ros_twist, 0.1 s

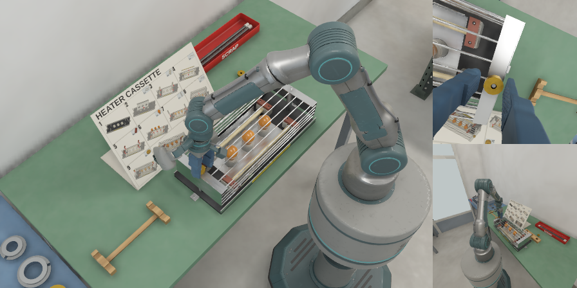R 408 362 132, 0 12 -99, -6 99 12, 39. Base. Camera -171 858 1347, 41 -41 -82, -72 -69 -2

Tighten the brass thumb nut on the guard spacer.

twist: {linear: {x: -0.039, y: -0.015, z: 0.000}, angular: {x: 0.01, y: -0.02, z: 2.24}}
gripper: {position: 0.039}
cmd_vel: {linear: {x: 0.000, y: 0.000}, angular: {z: 0.00}}
